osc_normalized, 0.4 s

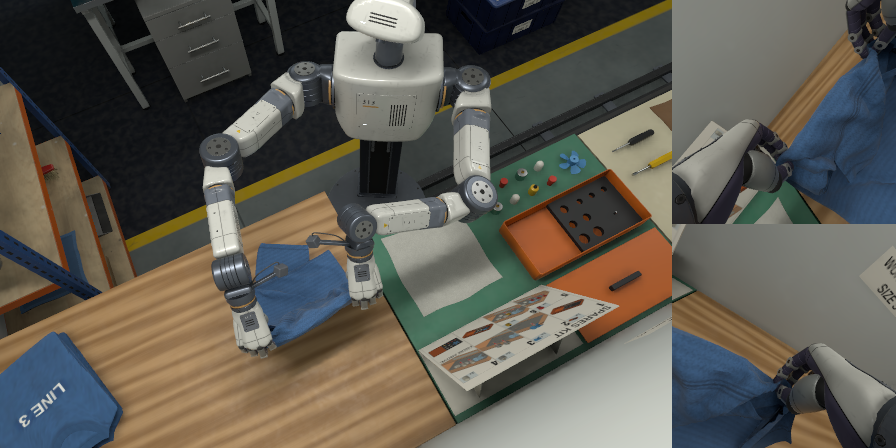R 769 -258 1042, 8 3 -100, 92 38 8, 0, tips 16 45 122, 24 56 125, 4 56 125, -13 50 122, -27 51 110. L 639 -50 1044, -3 0 -100, -98 -21 3, 3, tips 17 -43 122, 20 -62 126, 5 -59 125, -13 -55 122, -28 -56 109. Base. Camera 986 -29 2201, -42 -7 -91, -7 100 -4

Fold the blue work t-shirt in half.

[0.028, 0.018, 0.211, 0.016, -0.058, 0.000, 1.00, 0.000, 0.000, 0.000, 0.000, 0.000, 0.000, 0.000, 0.000, 0.000, 0.000, 0.000, 0.000, 0.000, 0.000, 0.000, 0.025, 0.015, 0.210, 0.005, -0.033, -0.001, 1.00, 0.000, 0.000, 0.000, 0.000, 0.000, 0.000, 0.000, 0.000, 0.000, 0.000, 0.000, 0.000, 0.000, 0.000, 0.000, 0.000, 0.000, 0.000]
